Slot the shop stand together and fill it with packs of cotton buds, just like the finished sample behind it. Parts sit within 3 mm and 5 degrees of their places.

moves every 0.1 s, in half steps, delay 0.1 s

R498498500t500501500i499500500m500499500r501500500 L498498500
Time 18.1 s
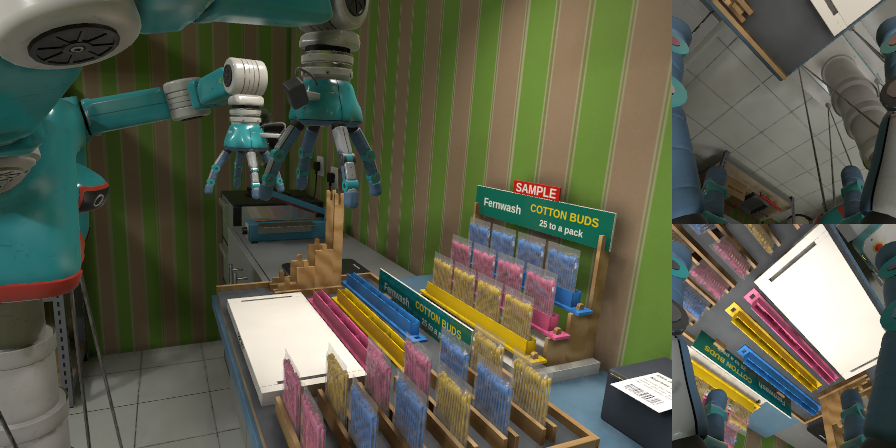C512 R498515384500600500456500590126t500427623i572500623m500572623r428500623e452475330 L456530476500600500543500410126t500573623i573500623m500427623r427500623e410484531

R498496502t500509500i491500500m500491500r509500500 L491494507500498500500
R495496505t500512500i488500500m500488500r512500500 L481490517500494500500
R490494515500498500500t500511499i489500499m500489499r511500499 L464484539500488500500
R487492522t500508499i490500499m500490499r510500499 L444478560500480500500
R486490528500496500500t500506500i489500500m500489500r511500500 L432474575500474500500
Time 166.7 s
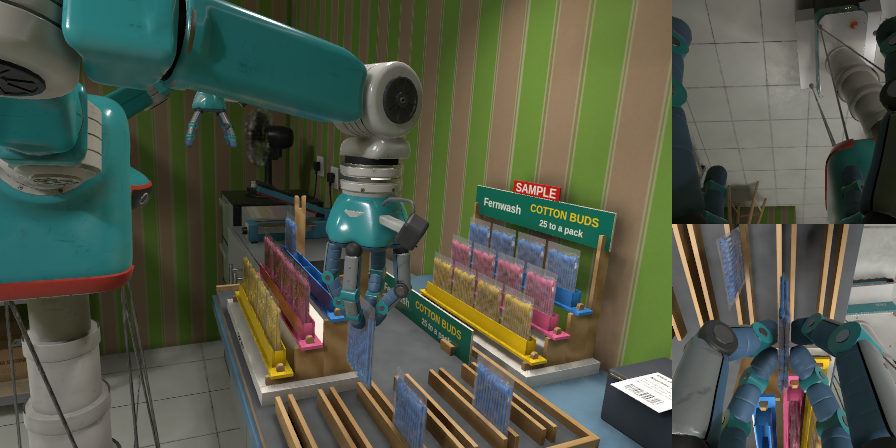C512 R510541360501600500409501541010t500488623i512500623m500512623r487500622e448481321 L421511542500600500590500456126t500573623i573500623m500427623r427500623e366476586

R478438582500500500500
R477448588
R474462593e540484530
R471476597500500500500e545480539
R469486600
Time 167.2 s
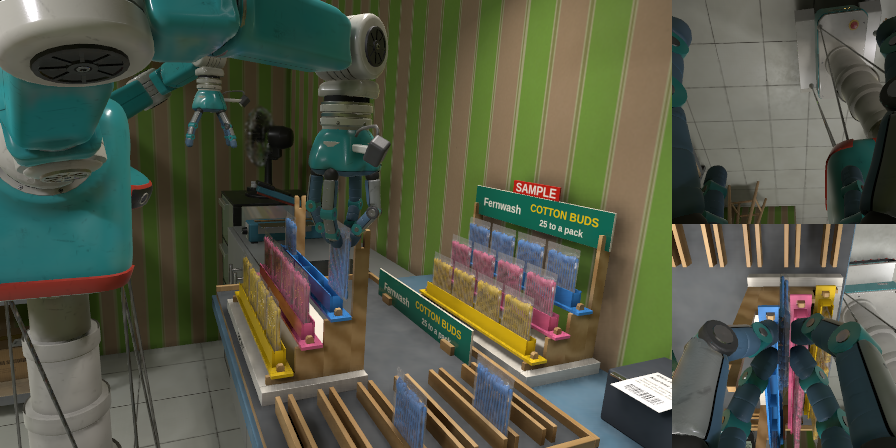C512 R503528384501600500409501541010t500488623i512500623m500512623r487500622e456478326 L421511542500600500590500456126t500573623i573500623m500427623r427500623e366476586

R469494600
R471494601
R470494603
R471494601
R471494599500500500500e547478578
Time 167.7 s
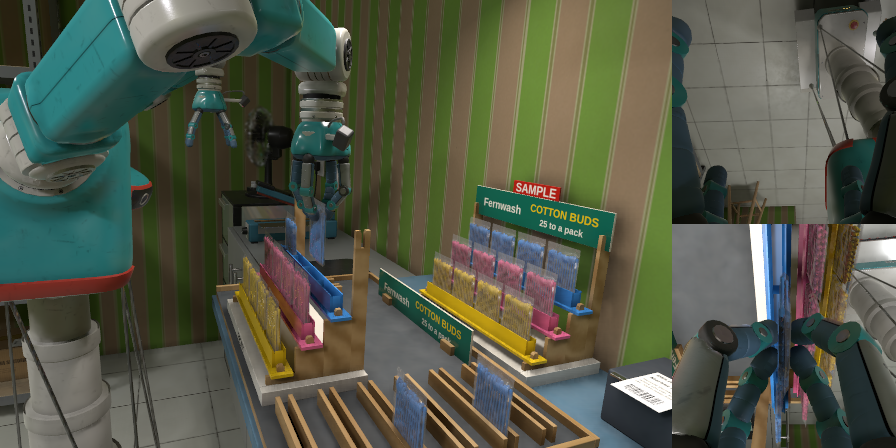C512 R495526412501600500409501541010t500488623i512500623m500512623r487500622e470473341 L421511542500600500590500456126t500573623i573500623m500427623r427500623e366476586

R471494599e540476581
R472498593
R480510566
R489520535
R494516511
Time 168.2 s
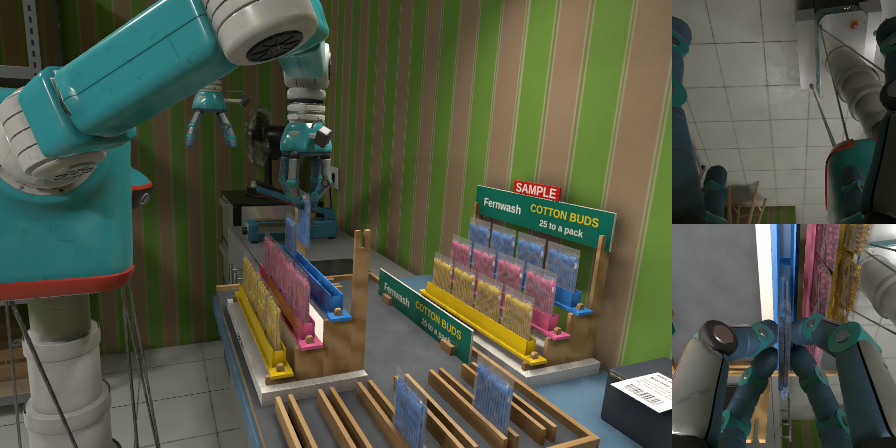C512 R489528435501600500409501541010t500488623i512500623m500512623r487500622e481469362 L421511543500600500590500456126t500573623i573500623m500427623r427500623e366476586

hold
hold
hold
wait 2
R498496498i493499496m500495498r505499498
Ri493499496r505499498
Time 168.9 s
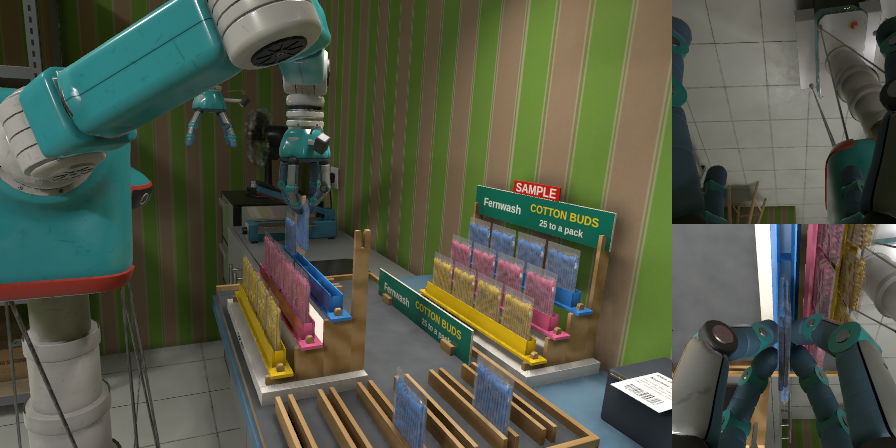C512 R489529435501600500409501541010t500488623i512500623m500512623r487500622e482470363 L421511542500600500590500456126t500573623i573500623m500427623r427500623e366476586

R498498498i493499497r505499498
Ri493499497r505499498
Ri493499497r505499498
Ri492499497r505499498
R498504498i493499497r505499498
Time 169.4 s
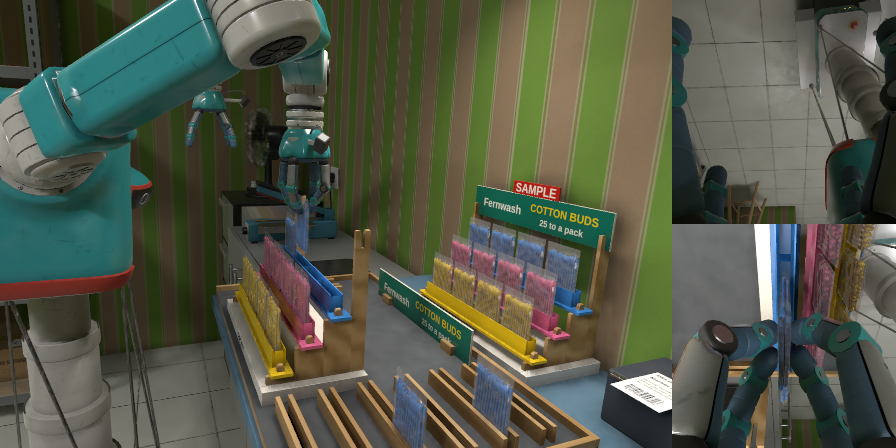C512 R489529435501600500409501541011t500488623i512500623m500512623r487500623e482470363 L421511542500600500590500456126t500573623i573500623m500427623r427500623e366476586

R498518498i493499497r505499498
R496524499i493499496r505499498
R496522499i493499496r505499498
R498518500i493499497r505499498
R498518500i493499497r505499498
